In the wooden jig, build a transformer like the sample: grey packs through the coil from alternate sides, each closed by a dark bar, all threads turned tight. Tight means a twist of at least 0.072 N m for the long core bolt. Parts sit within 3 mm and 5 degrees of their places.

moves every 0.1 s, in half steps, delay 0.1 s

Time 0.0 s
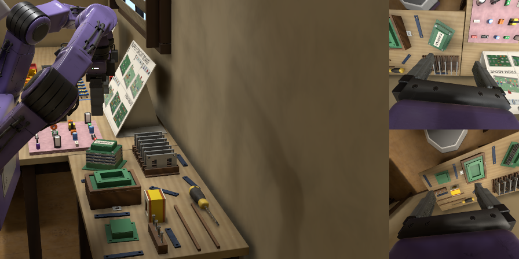C521 R440629627500600500488500599094e429596546 L429648732500600500488500599094e391581658

hold
R500494500 L500494500
R500482500e500482500 L500482500e500482500
R500464500e500464500 L500464500e500464500
R500446500e500448500 L500446500e498450500
R500436500e496444502 L498436500e496446500
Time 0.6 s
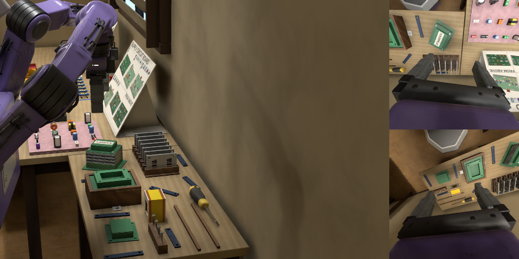C521 R440625627500600500488500599094e428591546 L429644732500600500488500599094e391576658

R500438500e496444502 L500438500e496448500
R500446500e498448500 L500446500e498450500
R498452500e500450500 L500452500e500450500
R500456500e502452498 L500456500e502450500
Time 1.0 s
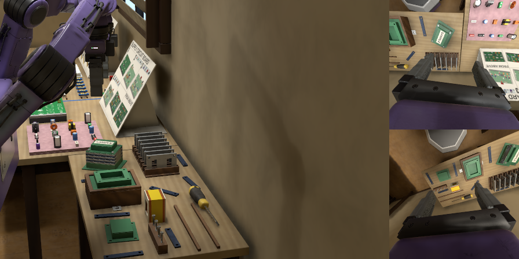C521 R440615627500600500488500599094e428581547 L429633732500600500488500599094e391567658

R500468500e506458497 L500466500e504454498
Re506476497
hold
R500498498
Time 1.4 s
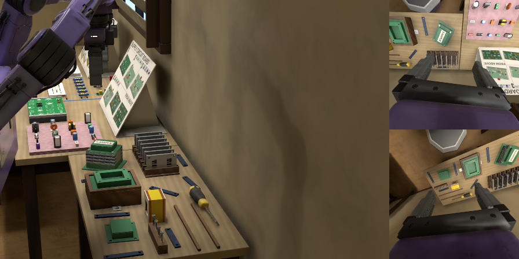C521 R439610627500600500488500599094e429576546 L429628732500600500488500599094e391561658

hold
hold
hold
R500500500 B500500502
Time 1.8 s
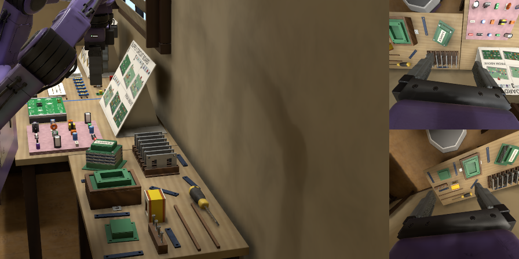C521 R439610627500600500488500599094e429576546 L429628732500600500488500599094e391561658

B498500508
B494500519
B491500532
R494498503 L492500501 B488500543
